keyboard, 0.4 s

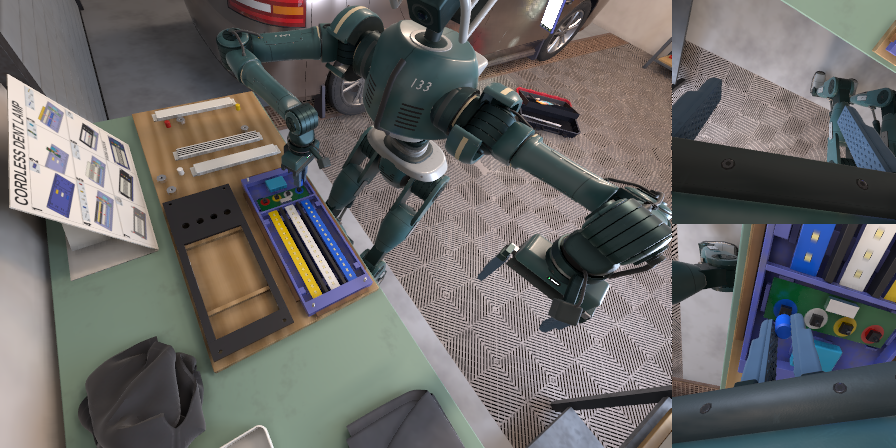R -22 670 609, 0 100 1, -51 1 -86, 15. L 364 463 193, 0 100 0, -70 0 72, 110. Base. Camera 1564, 10 82 57, 99 -12 0

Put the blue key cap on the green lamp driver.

R> f6 x15
